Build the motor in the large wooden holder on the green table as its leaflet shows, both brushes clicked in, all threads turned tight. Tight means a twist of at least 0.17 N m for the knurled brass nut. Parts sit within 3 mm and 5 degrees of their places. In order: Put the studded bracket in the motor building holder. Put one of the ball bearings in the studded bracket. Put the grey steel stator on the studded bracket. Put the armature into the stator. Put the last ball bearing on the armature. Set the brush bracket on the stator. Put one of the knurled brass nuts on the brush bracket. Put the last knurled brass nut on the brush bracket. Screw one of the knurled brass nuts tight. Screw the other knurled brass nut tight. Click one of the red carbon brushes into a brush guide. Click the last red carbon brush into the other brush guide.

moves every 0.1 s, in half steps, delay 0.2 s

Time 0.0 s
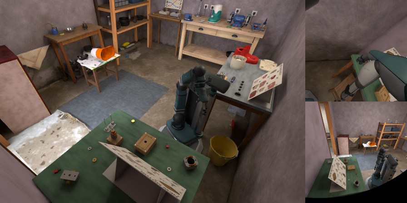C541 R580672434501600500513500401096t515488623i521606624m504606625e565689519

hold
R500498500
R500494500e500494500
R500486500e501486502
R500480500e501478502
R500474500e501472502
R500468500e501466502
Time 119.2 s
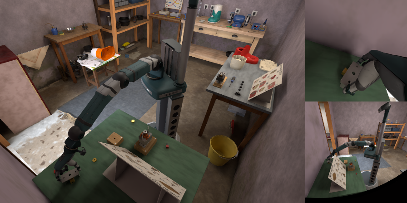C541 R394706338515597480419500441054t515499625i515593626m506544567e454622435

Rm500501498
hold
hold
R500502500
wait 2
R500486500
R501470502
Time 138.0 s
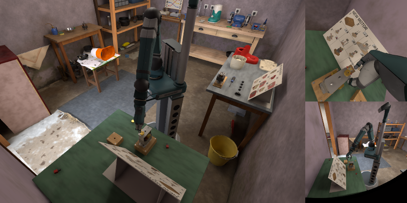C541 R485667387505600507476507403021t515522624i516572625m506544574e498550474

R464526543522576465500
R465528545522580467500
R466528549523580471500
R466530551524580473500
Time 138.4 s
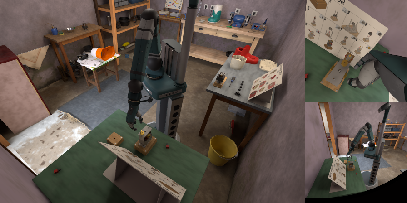C541 R480672395534593510438531428021t515522624i516572625m506544574e494551472

R468530550525582477500
R472530551525584479500
R477530552526582482500
R479532553529582486500
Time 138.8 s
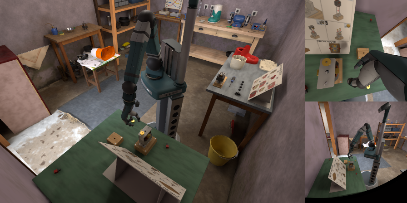C541 R475678405555583498418554480021t515522624i516572625m506544574e490553470

R481532553530582490500
R486532549533582493500
R491532550534582497500
R495532549537582500500
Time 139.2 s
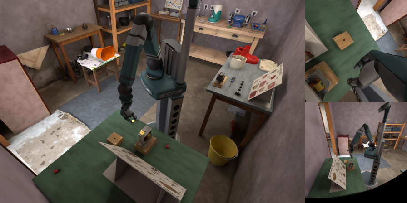C541 R470684415557580479430560540021t515522624i516572625m506544574e486555467

R497534549540578504500
R498536546543576507500
R497536544544574511500
R500534539543566513500
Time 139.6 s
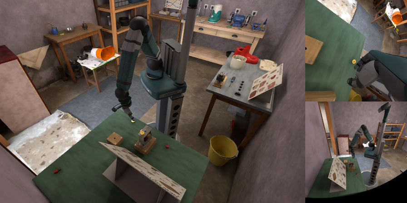C541 R467691426542586471469543585021t515522624i516572625m506544574e481559462

R502534537539558514500
R502530529533546514500
R502528522526534512500
R502524514519522509500
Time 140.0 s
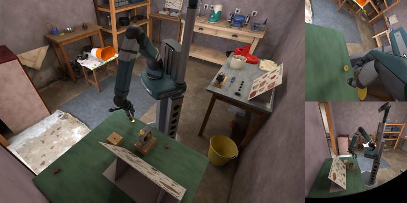C541 R466700436520597486517511598021t515522624i516572625m506544574e475569452

R503520510512514505500
R502510506507506502500
R501504502502502501500
hold
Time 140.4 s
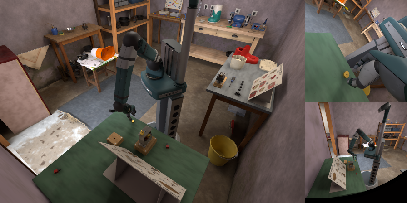C541 R466704439514599495530501595021t515522624i516572625m506544574e473573449

hold
R498510501
R499522502
R501532502
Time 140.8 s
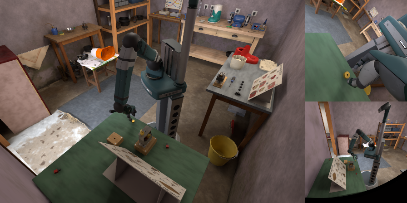C541 R466705439513599496531500595021t515522624i516572625m506544574e473573448

R500532500
R500528500
R500520500
R500510500
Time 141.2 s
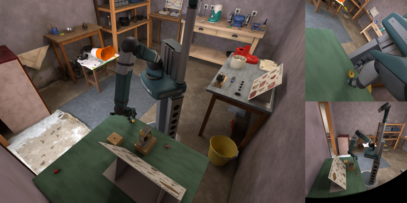C541 R466712439513599496531500595021t515522624i516572625m506544574e471577445

hold
hold
Rt500512500i500489500
Rt500504500i500496500
Rt500503500i499496500
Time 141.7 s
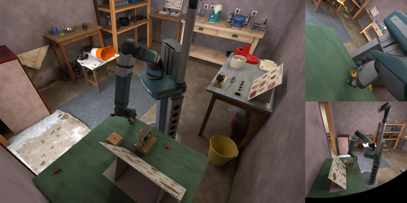C541 R466713439513599496531500595021t515522624i516571625m506544574e471579444

Rt500504500i500495500
Rt500504500
Rt500504500
Rt500502499i500496498
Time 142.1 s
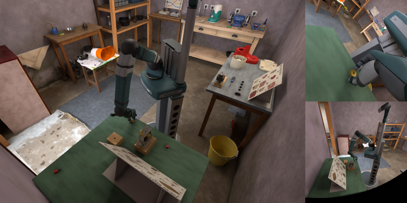C541 R466713439513599496531500595010t515529624i515564626m506544574e471579444

Rt501506498i501492497m500499498
Rt501509497i502490497m500500497
hold
Rm500500497
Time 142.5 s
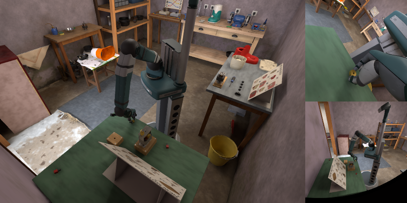C541 R466713439513599496531500595009t515529624i515562625m506544574e471579444

Rm500500497
Rm500500497
hold
Rm500500497
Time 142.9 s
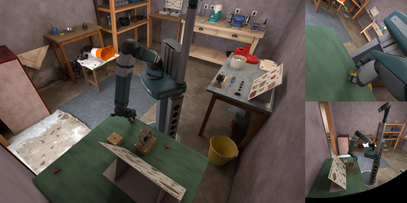C541 R466713439513599496531500595008t515530624i516562625m506544570e471579444

R500492500
R500476500
R500470500498498499500m500500497
R499474498493492498500
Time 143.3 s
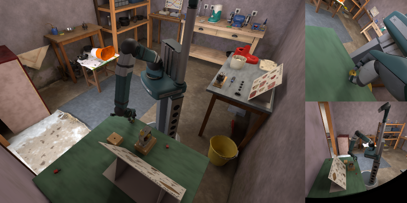C541 R466711439513599496531500595008t515530624i516562625m506544566e471578445

R500480494488484493500
R503480489483476490500
R504478482474466488500
R506474478467456486500
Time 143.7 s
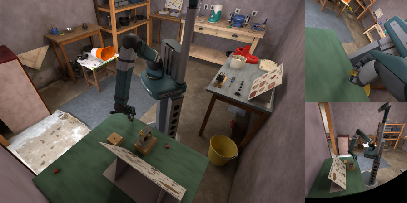C541 R467706438518598489521507597008t515530624i516562625m506544564e473573449

R507472473465448487500
R507472471465444487500
R509472471466442489500
R509472471467440492500
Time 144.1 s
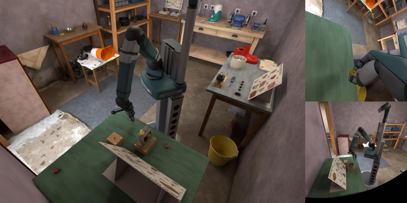C541 R468701432532592477492527596008t515530624i516562625m506544564e476567454

R511472472467438494500
R511472470468438496500
R511472470470438498500
R511472470473436501500
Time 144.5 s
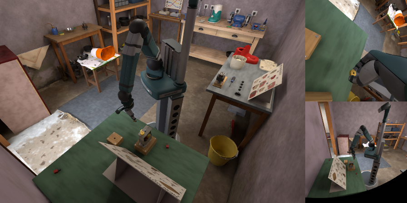C541 R472695425550583474452552571008t515530624i516562625m506544564e482559461

R512472470474436503500
R514472469474436505500
R517474471475436507500
R517474471477436508500
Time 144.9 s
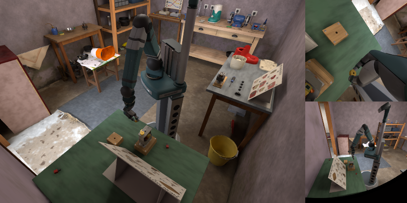C541 R474689420558579482429560536008t515530624i516562625m506544564e486556465

R519474470478436510500
R519474470478436512500
R523474469479434516500t502509498m500501499
R525474470481436515500
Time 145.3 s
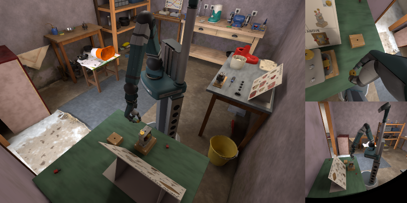C541 R478684414557582497418557490008t515530624i516562625m506544564e490553470

R528474472482436517500
R528474472482436519500
R530476473481438522500
R531476475482438524500
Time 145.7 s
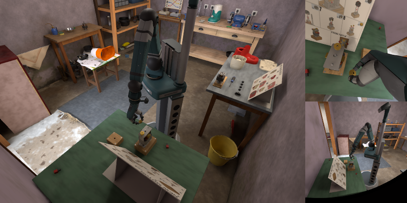C541 R483678408542590512430540440009t516530624i516562626m506545563e495551474

R531478475482438526500
R532478475482438526500
R535480476483440528500
R535480478483442529500
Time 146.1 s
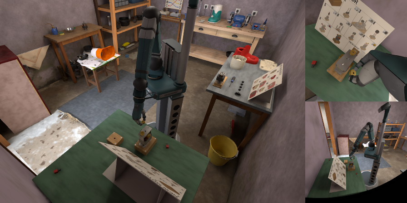C541 R487674403522597514455523413009t516530624i516562626m506545563e497549477

R534486480483446529500
R531490483485452527500
R525496487487462522500
R518502491492474515500
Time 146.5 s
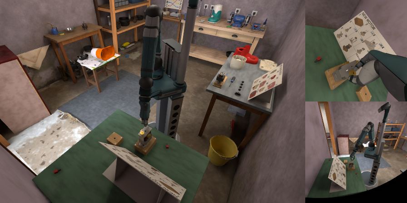C541 R493671398494600504496504400009t516530624i516562626m506545563e500548480

R512504497494486510500
R506502498497494503500
hold
R502500499
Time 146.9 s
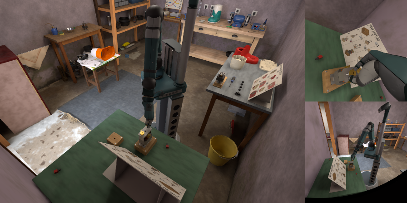C541 R495671396486599499509500400009t516530624i516562626m506545563e501548479

hold
R500502500
R500506500501502498500
R499512498
R499514498
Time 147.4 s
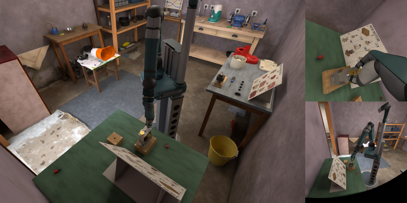C541 R495671396486599498508499400009t516530624i516562626m506545563e501549479

R500514500
R501512502
R501510502
R500506500
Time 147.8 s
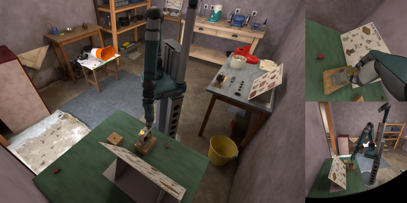C541 R495674396487599499508500400009t516530624i516562625m506545563e501550476

hold
hold
hold
Rt500504499i500496499
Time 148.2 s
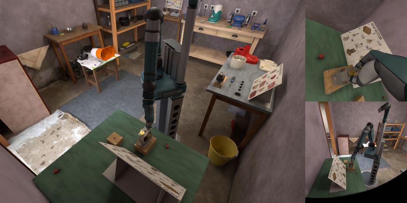C541 R495675396487599499508500400009t516530624i516562625m506545563e501550475

Rt500501500i500500501
Rt500498500i500502500
Rt500496500i500504500
Rt500496500i500504499
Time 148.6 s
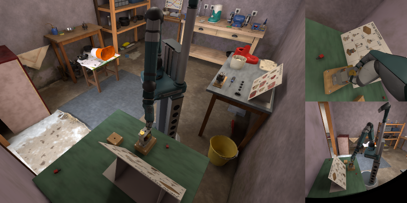C541 R495675396487599499508500400011t516528624i516564626m506545563e501550475

hold
Rt500499500i500503500m500499505
Rm500498507
R500496500t499500500i499501500m500499508
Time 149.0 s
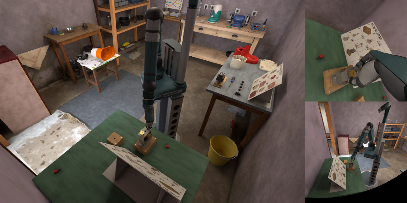C541 R495675396487599499508500400016t516525624i516568625m506545564e501550475

R500490500m500500506
R498478501m500500502
R498464501m500500502
R500458500m500500502
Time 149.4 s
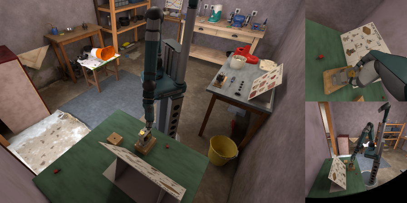C541 R495674396487599499508500400016t515524624i515569625m506544572e501550476

R501462502
R500474500m500500502
hold
hold
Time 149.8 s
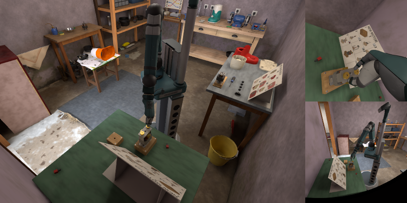C541 R495666396487599499508500400016t515524624i515569625m507543573e502547483

hold
Rt500499500i500502500
Rt500492502i500511502m499501510
Rt500479502i501523502m498515535
Rt500472500i505529499m498542547
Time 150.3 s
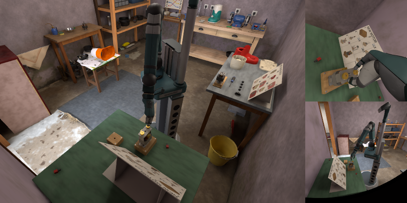C541 R495665396487599499508500400017t515524624i515570626m507543575e502547484

Rt500472497i508524497m499554538
Ri507515497m502544516
Rm502527502
hold
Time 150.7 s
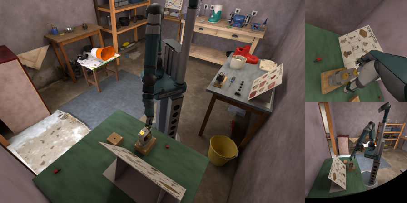C541 R495665396487599499508500400077t515497625i519599626m504579623e502547484

hold
hold
R500494500501494504500t500511501i501488501m500488500
R499488496505488509500
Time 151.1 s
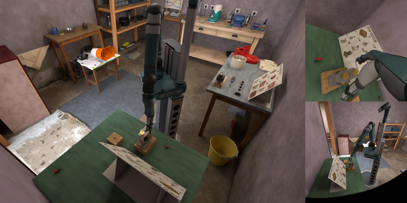C541 R495665396487599499508500400096t515488623i523605625m506605625e502547484

R500484492509476516500t500507501i500490500m500489500
R499486490512466522500t500505500i500498499
R498490486514454529500t500505501
R498494484518442535500t500514501i500496501m500494500
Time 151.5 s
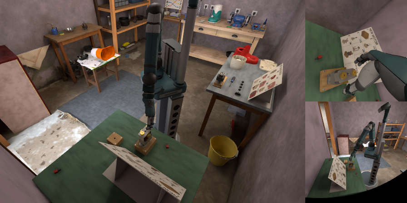C541 R495663395479598501520505402079t515498624i524592626m506593625e502547484

R497496482521430540500t500503500i500497500m500498500
R495498481524420541500t500508500i500494501m500495500
R492500479526412543500t500494499i500502500m500503500
R490502480526408541500
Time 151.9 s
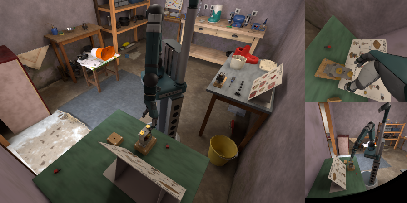C541 R493661392457590500551524418066t515508625i524590626m506589625e502548481

R488502480525404537500i500504499
R487502481525404532500
R484502479526402528500
R480504481525402524500
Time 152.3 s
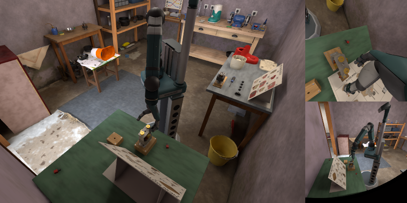C541 R491661387439577479578554470073t515503625i524591626m506592625e502550473

R478504481524406518500
R478504481523412515500
R480504481521422509500
R483504484518434505500
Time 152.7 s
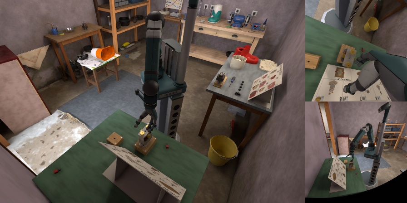C541 R488662382450572453565568535075t515502624i524592625m506592625e502553467

R486504487513446503500
R487502491511458501500
R492504494506470500500
R494502493504482499500
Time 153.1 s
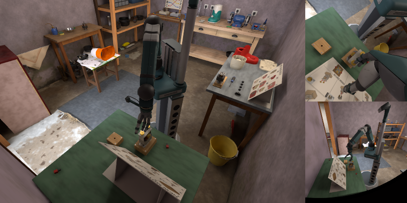C541 R485663378475578443532562571075t515502624i524592625m506592625e499557460

R497502497502492499500
hold
hold
hold
